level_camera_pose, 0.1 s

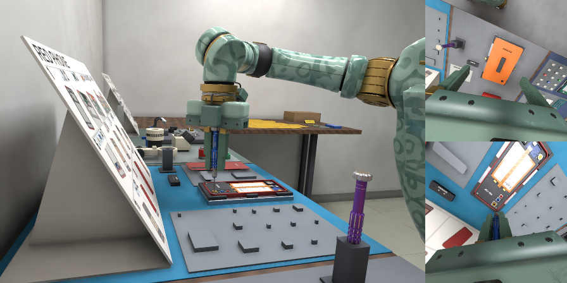R 12 144 566, 0 100 -1, 93 0 -36, 13. L 232 -14 150, 0 100 0, 40 0 -91, 110. Base. Camera 221, 1 18 98, 100 -5 0
R503536391500600499593500464013 L558497287500600500540500409110 B500500500

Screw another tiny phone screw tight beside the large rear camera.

R503535392501600500593500464000
